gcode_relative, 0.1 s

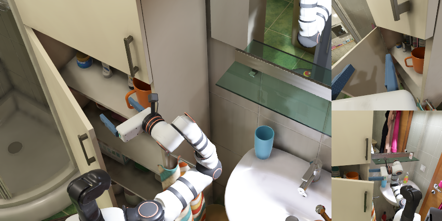R 376 -173 1336, 88 47 -9, 47 -88 -2, 96. Camera -756 -215 2631, 64 -4 -77, -16 -98 -9

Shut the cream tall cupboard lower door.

G91 G1 X-19.5 Y1.3 Z5.3 A-0.7 B0.1 C2.3 S95.6
